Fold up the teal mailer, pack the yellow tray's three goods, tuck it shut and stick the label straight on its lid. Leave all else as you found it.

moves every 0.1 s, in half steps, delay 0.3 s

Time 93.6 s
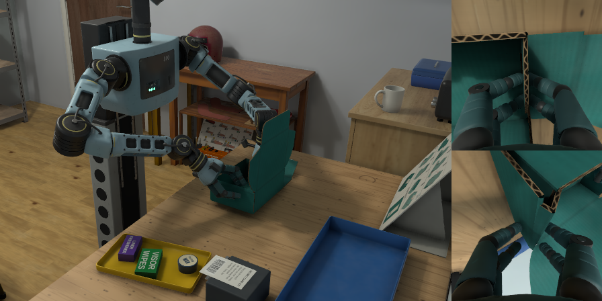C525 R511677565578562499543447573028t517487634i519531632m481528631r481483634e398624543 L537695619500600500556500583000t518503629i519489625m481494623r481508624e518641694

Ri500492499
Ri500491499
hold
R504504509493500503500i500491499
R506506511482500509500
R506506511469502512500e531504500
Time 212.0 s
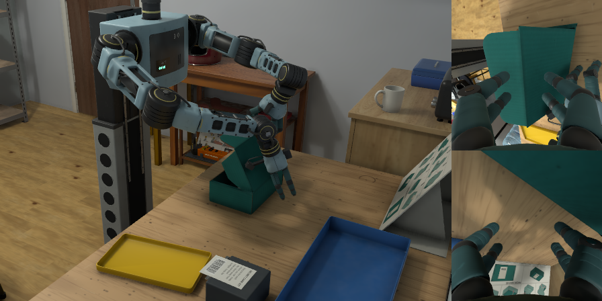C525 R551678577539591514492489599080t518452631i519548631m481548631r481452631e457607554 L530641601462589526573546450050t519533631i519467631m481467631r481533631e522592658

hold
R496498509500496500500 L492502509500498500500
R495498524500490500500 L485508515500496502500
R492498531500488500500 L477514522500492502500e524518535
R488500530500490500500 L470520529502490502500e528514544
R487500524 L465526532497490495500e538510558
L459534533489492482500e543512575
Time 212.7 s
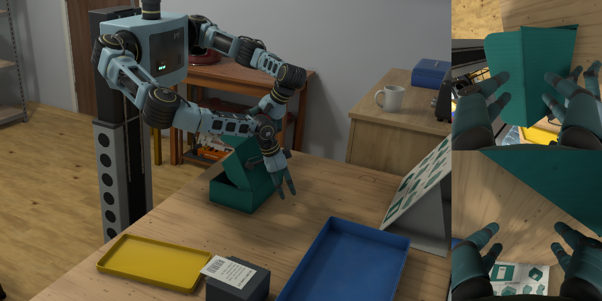C525 R550678578538591514490489599080t518452631i519548631m481548631r481452631e457607554 L529642602462589526574546450050t519533631i519467631m481467631r481533631e523593660

R493500507500498500500 L455542532480496466500e543512586
L453548532473498452500
L454552530468500445500
L454552528466500443500e517524568
L466552518466500445500e509526551
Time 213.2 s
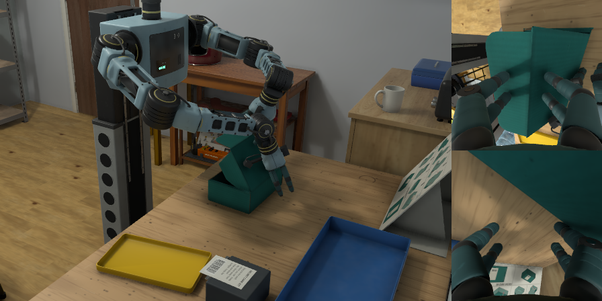C525 R549678582538591516486488598080t518452631i519548631m481548631r481452631e456608554 L522648607469593519580537453050t519533631i519467631m481467631r481533631e531596673

L484552507467500449500m500501501
Ri500501500 L503548496475500459500
L518546489484502475500m500502501
Ri500503500 L521536486m500504500
Ri500504499 L518524489i500504500m500505500
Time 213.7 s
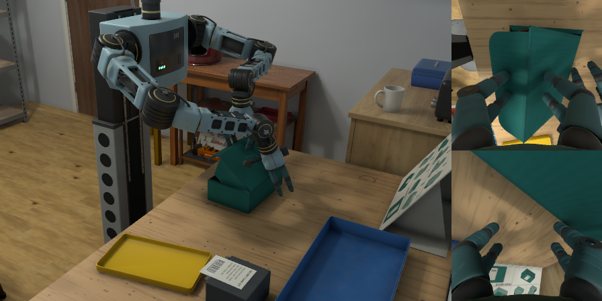C525 R549678582538591516486488598079t518452631i519547631m481548631r481452631e456608554 L516659611508600496586491450051t519533631i519466631m481465631r481533631e535600686

R498500502 Lm500506499
Ri500505499 Li500505499m500507499
Ri500506499 Li500505499m500508499
Ri500507499 Li500506499m500508500
Lm500508500
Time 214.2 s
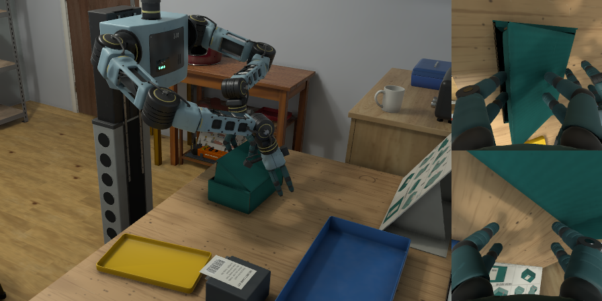C525 R549678582538591516486488598077t518452631i519545631m481548631r481452631e457608554 L519665609518598489584479450053t519533631i519464631m481463631r481533631e534603687

Ri500508499 Lm500508500
Li500505500m500508500
Ri500509499
Ri500510499
Lm500508499
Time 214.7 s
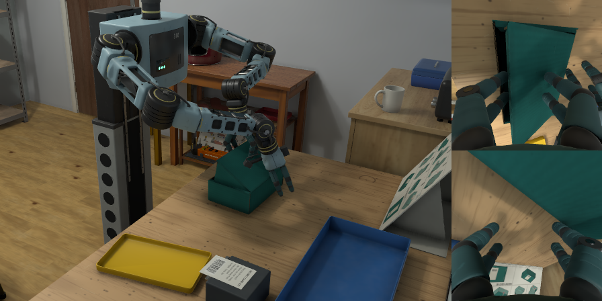C525 R549678582538591516486488598077t518452631i519545631m481548631r481452631e457608554 L519666609518598489584479450051t519533631i519466631m481465631r481533631e534603687

Ri500510499 Li500504500
Ri500511499
hold
Ri500511498 Li500503500m500507500
Ri500511498
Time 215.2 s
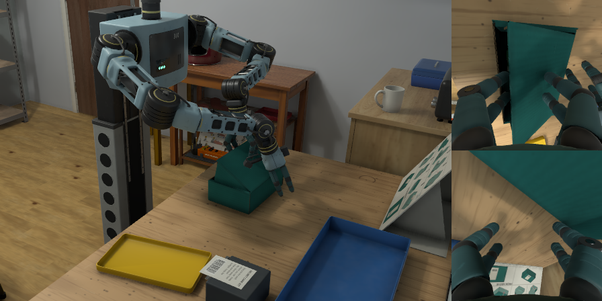C525 R549678582538591516486489598078t518452631i519546631m481548631r481452631e457608554 L519666609518598489584479450049t519533631i519468631m481467631r481533631e534603687

Li500502500
Ri500512498 L497512506494502489500
L491526513488506479500
L482536517485506473500i500501500m500506499
R495500503 L478536520486506475500
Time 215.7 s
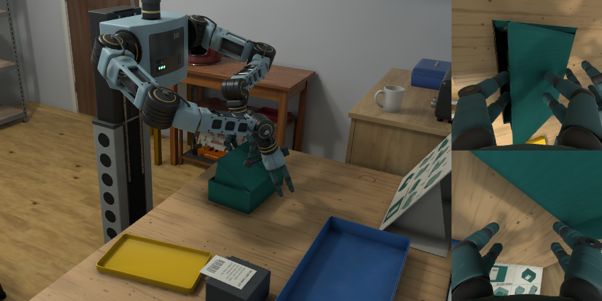C525 R549678582538591516486489598079t518452631i519547631m481548631r481452631e457608554 L519666609518598488584478450049t519533631i519468631m481468631r481533631e534603687

R485496481500500500500 L481522517499502496500
R473494452500504500500i500510498 L485508513514500521500m500503500
R453484418i500508498 L490502508527500542500i500500501
R433474393500506500500i500504499 L491506506531500551500i500499500m500502500
R414458386i500495501e406472429 L489516504529500548500t500498500i500499500
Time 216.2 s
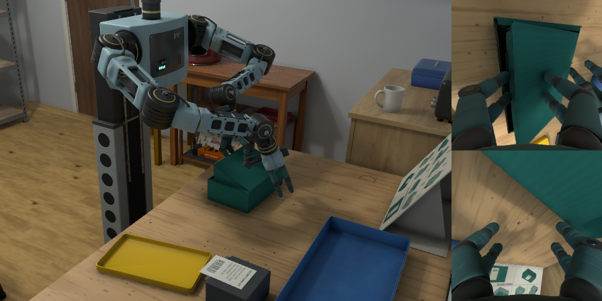C525 R548678581538591516486489598084t518452631i519552631m481548631r481452631e456608554 L515671612529594481579466449048t519533631i519469631m481470631r481533631e534605689

R400446393i500491502e394460429 L489528504523500539500t500497500m500501500
R398440407i500491501 L491532504516500525500r500498500
R405442421 L495530505i500499500m500499500r500498501
R433456446i500497500 L497518504503500507500m500497500
L499510504t500499501
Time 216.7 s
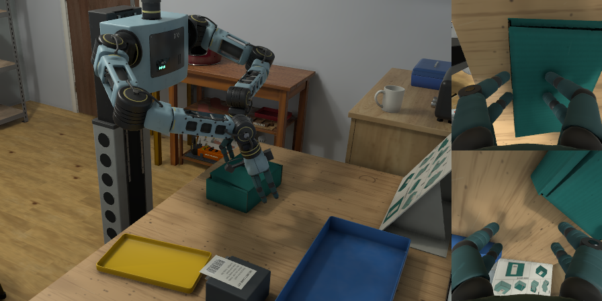C525 R532671560539591514490489599084t518452631i519552631m481548631r481452631e440604541 L513674614500600500584500446050t519534631i519468631m481470631r481534631e533606687

hold
R498498500 Lr500499500
hold
hold
R490496486491496496500t500509500i500490500m500492500r500509500 L501496504
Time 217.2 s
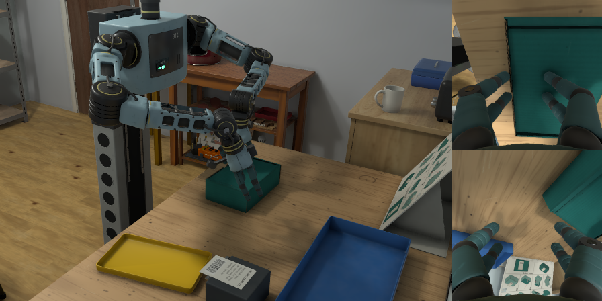C525 R522664551539591515489489599080t518452631i519548631m481548631r481452631e426598535 L513676614497600501584504446049t519532631i519467631m481468631r481533631e532608686

R478496465479492494500t500512500i500488500m500489500r500512500 L511480508499500506500
R456494431460484486500t500512500i500488500m500489500r500512500 L535462519490500508500t500501500
R437492402443476481500t500512500i500488500m500489500r500512500 L563446530479500512500
R425490382429470478500t500512500i500488500m500488500r500512500 L593450546468498516500
R419492372421468475500t500512500i500488500m500488500r500512500 L617462557460498519500
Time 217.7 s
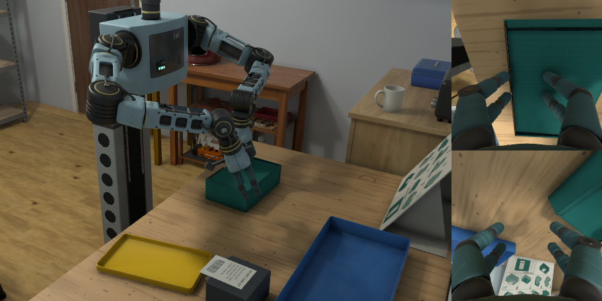C525 R520664547540591509487496599063t518461631i519540631m481541632r481460631e424598535 L514675614496600502584505446049t519532632i519467631m481468631r481533631e533608687

R417498368419468474500t500505500i500489500m500488500r500511500 L631474562457498520500
R418504366417468474500t500505500i500495500m500494500r500505500 L629478559458498518500
R419510368421470475500t500501500i500499500m500498500 L603484548467498514500
R422516375423470477500t500508498i500492497m500491497r500509497 L575488535476498510500
R426520386431472479500t500502499i500497499m500496499r500503499 L543494520485498505500e495494524
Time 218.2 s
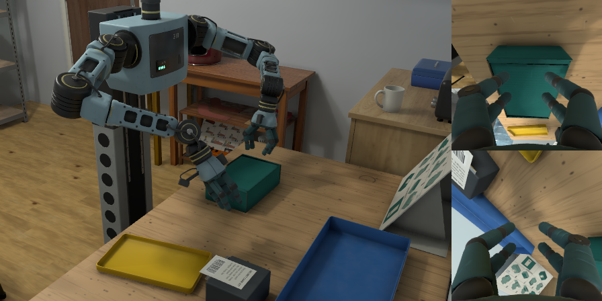C525 R504663521556579474470548583032t518476631i519524631m481525632r481476631e404593534 L535667623483596478584503446050t519533631i519467631m481468631r481533631e536605708

R434522398438474482500t500507498i500489497m500488496r500511497 L520496510
R438522409444476483500t500498501i500502501m500502501r500498501
R448520423452480485500
R458516441461482489500i500505502
R474510465475488491500
